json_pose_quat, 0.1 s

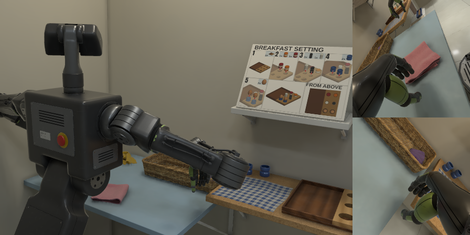R 422 -233 123, 0 1 -100, 96 28 0, 46, tips 15 17 124, 21 77 126, 4 77 125, -12 77 122, -27 79 109. L 307 277 70, 7 -19 -98, -33 92 -20, 46, tips 15 -16 125, 21 -77 125, 4 -77 125, -12 -78 122, -27 -80 109. Base. Camera -708 -872 707, 81 53 -23, 55 -83 2
{"right": {"position": [0.422, -0.233, 0.123], "rotation": [0.001, -0.601, -0.799, -0.003], "gripper": 0.046, "thumb": [0.015, 0.017, 0.124], "index": [0.021, 0.077, 0.126], "middle": [0.004, 0.077, 0.125], "ring": [-0.012, 0.077, 0.122], "little": [-0.027, 0.079, 0.109]}, "left": {"position": [0.307, 0.277, 0.070], "rotation": [0.018, -0.168, 0.980, -0.100], "gripper": 0.046, "thumb": [0.015, -0.016, 0.125], "index": [0.021, -0.077, 0.125], "middle": [0.004, -0.077, 0.125], "ring": [-0.012, -0.078, 0.122], "little": [-0.027, -0.080, 0.109]}, "base": [0.000, 0.000, 0.000]}

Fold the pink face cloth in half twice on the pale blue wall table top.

{"right": {"index": [0.021, 0.077, 0.125]}, "left": {"position": [0.316, 0.262, 0.063], "rotation": [0.027, -0.185, 0.974, -0.127], "gripper": 0.041, "thumb": [0.015, -0.022, 0.124], "index": [0.021, -0.075, 0.125], "middle": [0.004, -0.076, 0.125], "ring": [-0.012, -0.077, 0.122], "little": [-0.027, -0.079, 0.110]}}
